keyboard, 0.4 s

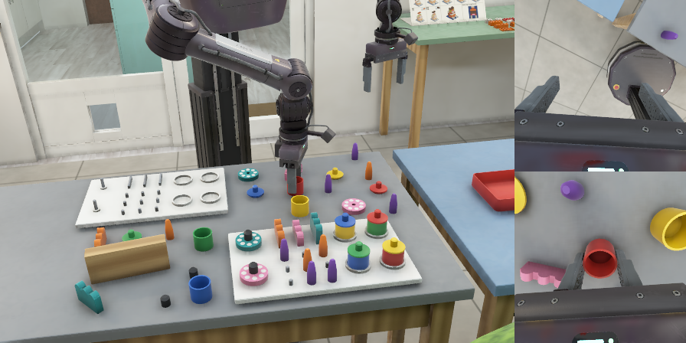R 59 660 1155, 0 100 0, -28 0 -96, 41. L 337 513 1453, 0 100 -1, -88 0 -48, 110. Base. Camera 686, -3 47 88, 100 5 0

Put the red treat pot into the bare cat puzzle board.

R> a3 r28 s1 x10
